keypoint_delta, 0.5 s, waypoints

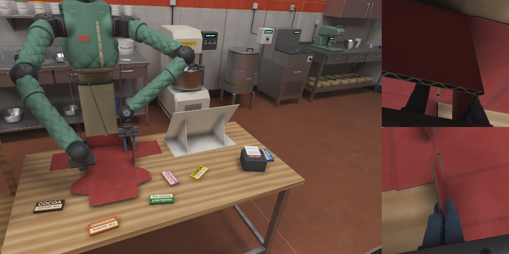R -485 798 986, -20 80 56, 94 0 34, 2. L -307 821 1198, 13 93 -34, 94 0 34, 35. Base. Camera 841, 3 48 88, 100 -6 0

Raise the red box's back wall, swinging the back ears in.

R469453584543546390535546386 L499503502501500497501500497 B500500500
